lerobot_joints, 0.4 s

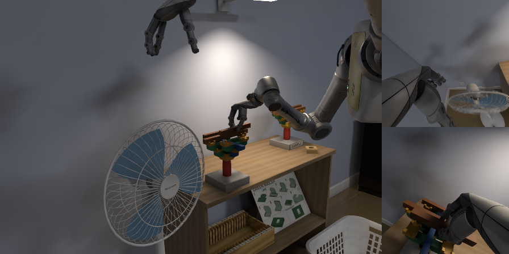R joints 15 26 -33 131 -11 -105 75, 545 -230 280, 23 8 -97, 80 -58 14, 13, tips 16 35 134, 26 63 136, 7 64 135, -11 47 60. L joints -50 136 71 116 92 -63 63, 600 271 629, 0 0 -100, -100 0 0, 104, tips 9 10 133, 25 -112 135, 6 -113 135, -11 -113 131. Torso joints 886. Base. Camera 272 1029 629, 35 -90 -26, -94 -35 -5
{"right_j1.pos": 15.2, "right_j2.pos": 25.7, "right_j3.pos": -33.0, "right_j4.pos": 130.5, "right_j5.pos": -11.4, "right_j6.pos": -105.4, "right_j7.pos": 74.8, "right_grip.pos": 12, "right_thumb_x.pos": 16.0, "right_thumb_y.pos": 34.9, "right_thumb_z.pos": 134.2, "right_index_x.pos": 26.4, "right_index_y.pos": 63.3, "right_index_z.pos": 135.7, "right_middle_x.pos": 7.4, "right_middle_y.pos": 64.1, "right_middle_z.pos": 134.8, "right_ring_x.pos": -11.2, "right_ring_y.pos": 47.1, "right_ring_z.pos": 60.2, "left_j1.pos": -49.6, "left_j2.pos": 136.3, "left_j3.pos": 71.1, "left_j4.pos": 115.6, "left_j5.pos": 91.9, "left_j6.pos": -63.2, "left_j7.pos": 62.9, "left_grip.pos": 100, "left_thumb_x.pos": 8.8, "left_thumb_y.pos": 9.9, "left_thumb_z.pos": 133.1, "left_index_x.pos": 24.9, "left_index_y.pos": -112.5, "left_index_z.pos": 134.8, "left_middle_x.pos": 6.5, "left_middle_y.pos": -112.6, "left_middle_z.pos": 135.3, "left_ring_x.pos": -11.3, "left_ring_y.pos": -113.3, "left_ring_z.pos": 131.3, "t1.pos": 886.3, "forward.pos": 0.0, "left.pos": 0.0, "turn_left.pos": 0.0}

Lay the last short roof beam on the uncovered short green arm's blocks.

{"right_j1.pos": 14.6, "right_j2.pos": 23.5, "right_j3.pos": -36.0, "right_j4.pos": 128.0, "right_j5.pos": -14.3, "right_j6.pos": -103.7, "right_j7.pos": 76.3, "right_grip.pos": 0, "right_thumb_x.pos": 17.5, "right_thumb_y.pos": 50.9, "right_thumb_z.pos": 129.2, "right_index_x.pos": 24.4, "right_index_y.pos": 54.3, "right_index_z.pos": 132.7, "right_middle_x.pos": 6.4, "right_middle_y.pos": 57.6, "right_middle_z.pos": 132.3, "right_ring_x.pos": -11.2, "right_ring_y.pos": 46.4, "right_ring_z.pos": 60.0, "left_j1.pos": -49.6, "left_j2.pos": 136.2, "left_j3.pos": 71.1, "left_j4.pos": 115.7, "left_j5.pos": 91.9, "left_j6.pos": -63.2, "left_j7.pos": 62.9, "left_grip.pos": 100, "left_thumb_x.pos": 8.8, "left_thumb_y.pos": 9.9, "left_thumb_z.pos": 133.1, "left_index_x.pos": 24.9, "left_index_y.pos": -112.5, "left_index_z.pos": 134.8, "left_middle_x.pos": 6.5, "left_middle_y.pos": -112.6, "left_middle_z.pos": 135.3, "left_ring_x.pos": -11.3, "left_ring_y.pos": -113.3, "left_ring_z.pos": 131.3, "t1.pos": 886.4, "forward.pos": 0.0, "left.pos": 0.0, "turn_left.pos": 0.0}
